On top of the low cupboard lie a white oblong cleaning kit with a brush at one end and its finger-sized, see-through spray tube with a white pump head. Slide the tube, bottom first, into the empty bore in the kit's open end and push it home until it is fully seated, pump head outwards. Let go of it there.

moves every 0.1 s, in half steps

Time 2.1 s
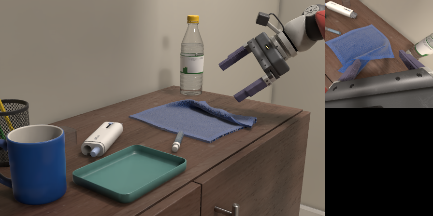C516 R535556488422561512481459589110e612547405

R502500501
R502494501
R502480501e500482500
R499464502e500464500
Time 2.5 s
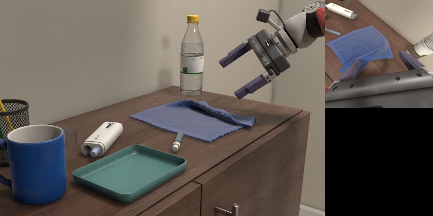C516 R535553488422561512481458589110e612546405

R499452502e499454502
R502450501e499456502
R502452501e499456502
R502456501e500456500
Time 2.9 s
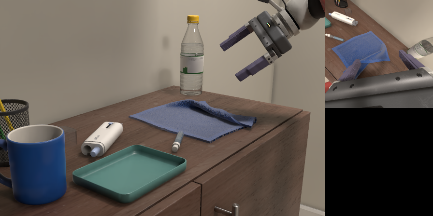C516 R535543488422561512481458589110e612537405

R500464500e501456498
R502478501e501466496
hold
hold
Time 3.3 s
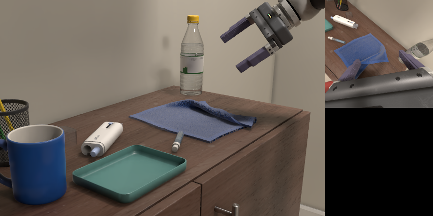C516 R535539488422561512481459589110e612530405

hold
hold
R499498502500498500495
R493498495507490499500
R487500490517478496495
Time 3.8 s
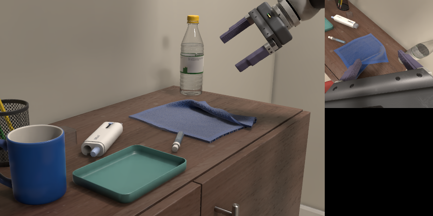C516 R535539488422561511478457588105e612530405

R481500482526464493500
R477500478532454491496
R473502470538446491500
R471502465544438492495
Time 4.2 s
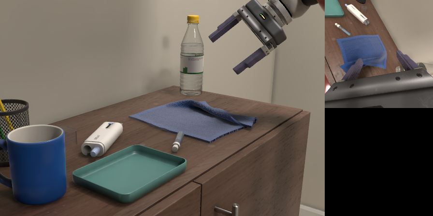C516 R530540483424565500451442565096e611530409

R471500458545430494500
R472500457546428497495
R475502455546426499500
R475502454545426501496
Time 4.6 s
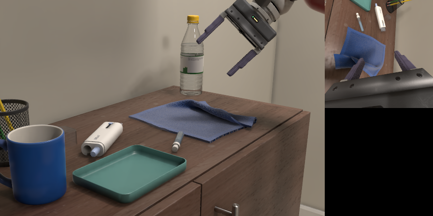C516 R524540474430569485429430511086e610529415

R477504454543426504500
R477504454540426507495
R479504455539424509500
R477504454539422511495
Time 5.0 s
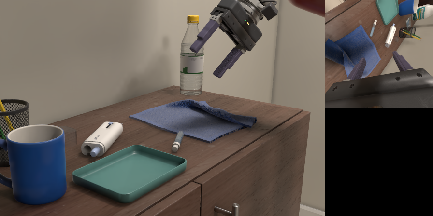C516 R518541464439574471442433453078e607528419

R479504455537422515500
R478506457535422516496
R478508457532422517500
R477508456529422518495
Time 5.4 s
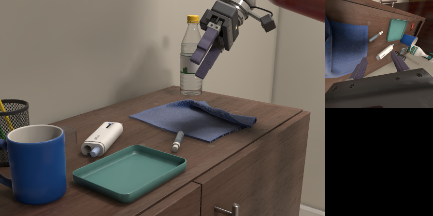C516 R513542455451577459488447416069e602528424

R478510457528422522500
R478514457525422523495
R481516456523420524500
R481520456522420526496
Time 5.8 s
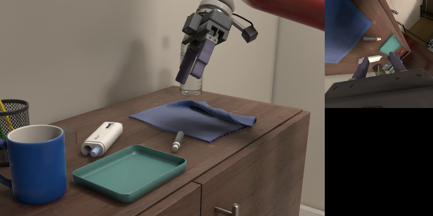C516 R508545446465579449544466417059e596528428

R485526457519420529500
R487530458515422527495
R490536460511428526500
R493540465510438523495
